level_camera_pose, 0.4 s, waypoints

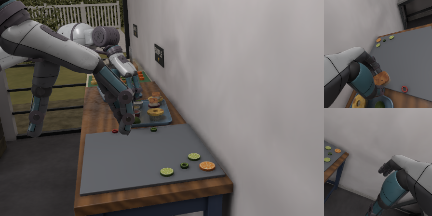R -139 184 466, 1 100 0, 100 -1 9, 119, tips 21 -14 152, 30 130 154, 6 130 155. L -152 351 1150, -1 100 -1, -76 0 65, 36, tips 22 -30 153, 34 -87 154, 9 -86 154. Camera 496, -1 33 94, 100 3 0
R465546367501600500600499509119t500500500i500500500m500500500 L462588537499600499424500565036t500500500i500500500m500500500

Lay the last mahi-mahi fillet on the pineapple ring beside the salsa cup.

R465546366500600500600500509119 L473588549499600500407500537021t500497499i500501500m500502500
